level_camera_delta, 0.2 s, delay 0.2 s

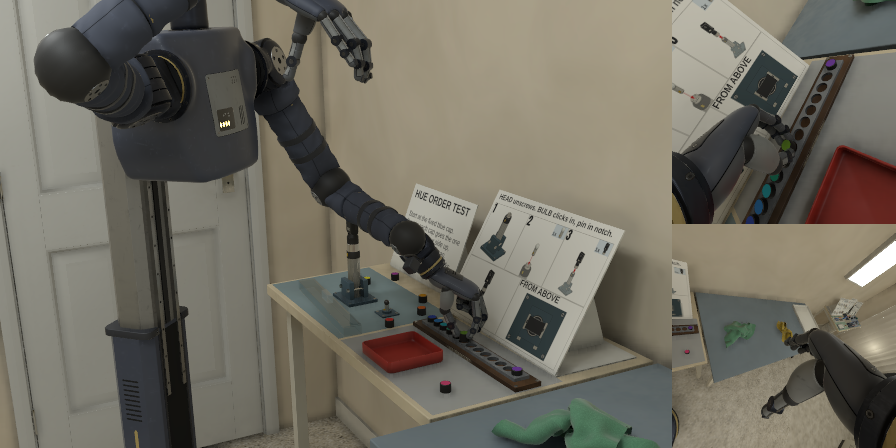R -18 101 1239, 0 100 0, 92 0 -39, 96, tips 15 -12 123, 21 106 124, 4 106 125, -13 107 122, -28 104 102. L 230 667 1646, 4 100 -1, -98 4 21, 11, tips 16 -35 123, 24 -61 125, 5 -62 124, -10 -43 56, -22 -42 51. Base. Camera 705, -1 25 97, 100 4 0

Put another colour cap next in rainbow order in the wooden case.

L500509500500500500489t504475489i497515494m500513494r500500500l501501500 B500500500
